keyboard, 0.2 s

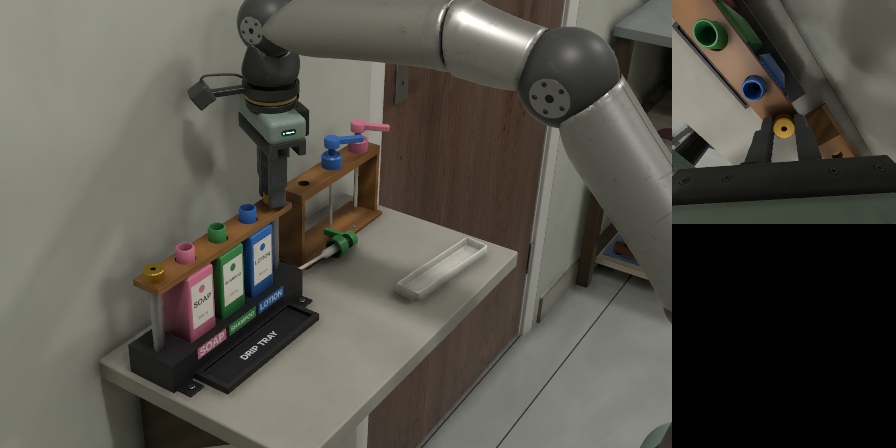R -70 588 1102, 0 100 0, -42 0 91, 22. Camera 742, 1 50 87, 100 -2 0

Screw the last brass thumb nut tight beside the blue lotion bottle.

> r1 x6
